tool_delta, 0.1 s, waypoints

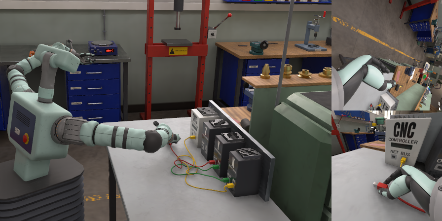R 59 898 1869, -24 75 62, 93 0 37, 3, tips 14 27 104, 13 48 106, 5 37 55. L -406 572 2316, 98 -17 -1, -16 -90 -41, 13, tips 13 -21 104, 13 -58 105, 5 -36 62. Base. Camera 914, 1 36 93, 100 -4 0

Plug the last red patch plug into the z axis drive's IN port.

R513496471501509515497t501511497i502489496m500501497 L500500500500500500499t500500500i500500500m500500500 B500500500
